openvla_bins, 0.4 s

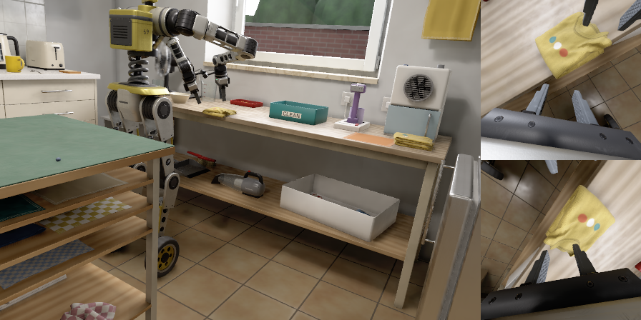R -99 -353 2032, 6 88 48, -29 -44 85, 46. L -239 -344 2043, 27 72 64, 26 59 -77, 47. Base. Camera 1121, 8 -96 -28

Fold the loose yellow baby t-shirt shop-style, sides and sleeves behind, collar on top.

125 136 115 162 172 130 115 128 134 131 165 162 142 122 128 128 128
